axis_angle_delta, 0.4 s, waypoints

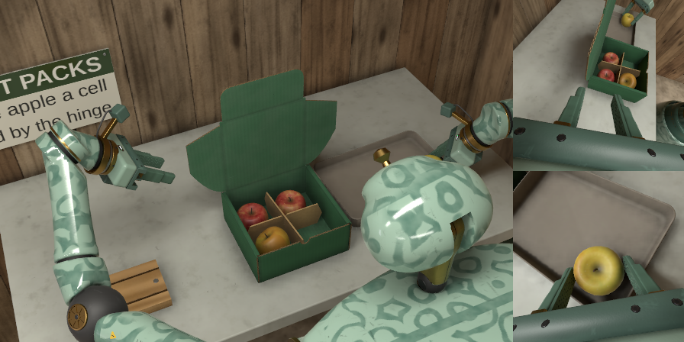R 592 -367 43, 40 42 -82, 72 -70 0, 72. L 643 232 232, 9 -77 -64, -99 -12 0, 40. Base. Camera -267 382 1070, 68 -26 -69, -39 -92 -4

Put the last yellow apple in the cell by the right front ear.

right position: 0.0 0.0 0.0; rotation: -0.81 0.46 -0.35 0.5; gripper: 7.1
left position: 0.0 -0.1 0.0
base: 0.0 0.0 0.0
